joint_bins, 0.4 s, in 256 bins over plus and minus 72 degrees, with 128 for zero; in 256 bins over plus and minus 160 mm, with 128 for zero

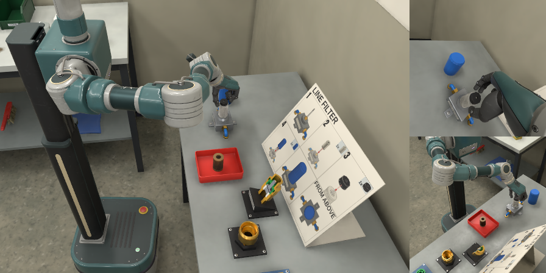R joints 102 23 -110 110 -119 52 -115, 503 89 117, 0 -1 -100, 81 59 -1, 41, tips 15 19 124, 24 74 126, 7 75 125, -10 40 66, -21 40 59. Torso joints 729. Base. Camera 425 -958 968, 1 71 -70, 100 0 1

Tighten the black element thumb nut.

131 130 123 119 165 105 63 109 128 128 128 128 128 128 128 128 128 128 128 128 128 128 128 127 128 128 128
